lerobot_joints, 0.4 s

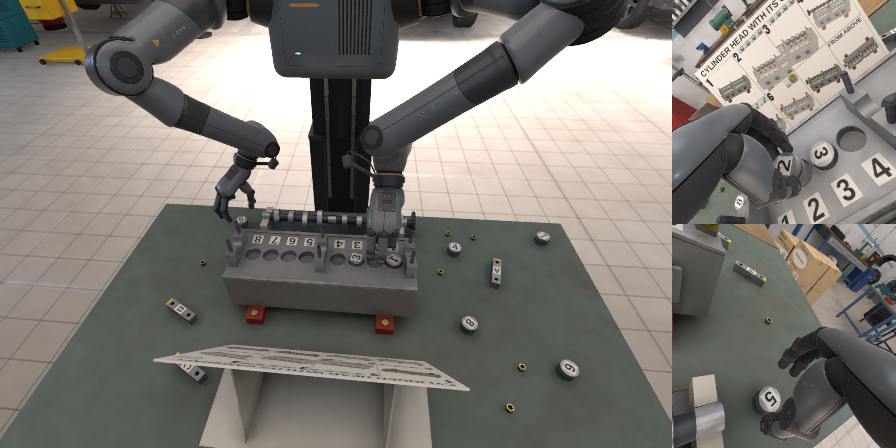R joints 66 45 -138 127 -164 87 -4, 213 -275 57, 0 1 -100, 71 -71 0, 60, tips 17 9 123, 27 85 125, 6 85 125, -13 40 67. L joints 85 55 -114 123 -152 61 -66, 422 117 159, 0 1 -100, -100 1 0, 28, tips 16 -25 123, 25 -69 125, 6 -69 124, -14 -43 56. Torso joints 833. Base. Camera 917 85 704, -72 -8 -69, -9 100 -2
{"right_j1.pos": 66.2, "right_j2.pos": 44.7, "right_j3.pos": -137.9, "right_j4.pos": 126.7, "right_j5.pos": -163.8, "right_j6.pos": 87.4, "right_j7.pos": -3.5, "right_grip.pos": 62, "right_thumb_x.pos": 17.1, "right_thumb_y.pos": 8.5, "right_thumb_z.pos": 123.4, "right_index_x.pos": 27.0, "right_index_y.pos": 84.6, "right_index_z.pos": 124.6, "right_middle_x.pos": 5.6, "right_middle_y.pos": 85.3, "right_middle_z.pos": 124.7, "right_ring_x.pos": -13.1, "right_ring_y.pos": 40.3, "right_ring_z.pos": 66.6, "left_j1.pos": 85.3, "left_j2.pos": 54.5, "left_j3.pos": -114.1, "left_j4.pos": 123.5, "left_j5.pos": -152.4, "left_j6.pos": 61.4, "left_j7.pos": -65.9, "left_grip.pos": 29, "left_thumb_x.pos": 16.3, "left_thumb_y.pos": -24.8, "left_thumb_z.pos": 123.4, "left_index_x.pos": 25.5, "left_index_y.pos": -68.7, "left_index_z.pos": 124.5, "left_middle_x.pos": 5.6, "left_middle_y.pos": -69.2, "left_middle_z.pos": 124.5, "left_ring_x.pos": -13.5, "left_ring_y.pos": -42.6, "left_ring_z.pos": 56.3, "t1.pos": 832.7, "forward.pos": 0.0, "left.pos": 0.0, "turn_left.pos": 0.0}

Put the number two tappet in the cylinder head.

{"right_j1.pos": 66.1, "right_j2.pos": 44.7, "right_j3.pos": -137.9, "right_j4.pos": 126.7, "right_j5.pos": -163.9, "right_j6.pos": 87.4, "right_j7.pos": -3.5, "right_grip.pos": 63, "right_thumb_x.pos": 17.3, "right_thumb_y.pos": 8.6, "right_thumb_z.pos": 123.5, "right_index_x.pos": 26.8, "right_index_y.pos": 84.8, "right_index_z.pos": 124.6, "right_middle_x.pos": 5.6, "right_middle_y.pos": 85.6, "right_middle_z.pos": 124.7, "right_ring_x.pos": -13.2, "right_ring_y.pos": 40.4, "right_ring_z.pos": 66.4, "left_j1.pos": 84.9, "left_j2.pos": 55.3, "left_j3.pos": -114.0, "left_j4.pos": 123.6, "left_j5.pos": -153.5, "left_j6.pos": 60.4, "left_j7.pos": -65.1, "left_grip.pos": 13, "left_thumb_x.pos": 17.2, "left_thumb_y.pos": -32.7, "left_thumb_z.pos": 121.4, "left_index_x.pos": 25.5, "left_index_y.pos": -64.7, "left_index_z.pos": 123.5, "left_middle_x.pos": 5.6, "left_middle_y.pos": -64.0, "left_middle_z.pos": 123.1, "left_ring_x.pos": -13.4, "left_ring_y.pos": -42.7, "left_ring_z.pos": 56.2, "t1.pos": 832.7, "forward.pos": 0.1, "left.pos": 0.0, "turn_left.pos": 0.0}
